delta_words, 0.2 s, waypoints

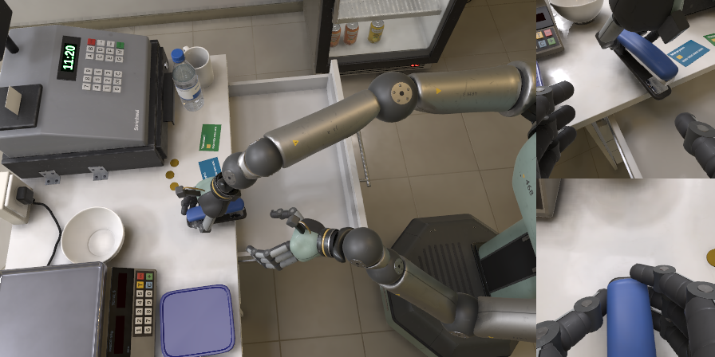R -213 995 351, -55 82 -13, -23 -1 97, 22, tips 0 -19 144, 23 13 145, 0 21 146, -23 19 146. L -35 952 289, -82 51 27, 38 12 92, 90, tips 0 54 145, 23 -53 147, 0 -53 147, -23 -53 147. Camera 1855, -3 91 41, 100 3 0

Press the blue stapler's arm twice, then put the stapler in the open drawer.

R right 32 up 21 away 11 tipaway 0 close 15t500528485i500491496m500477490r500486495 L right 38 up 10 near 12 tipaway 0 close 1t500500500i500500500m500500500r500500500
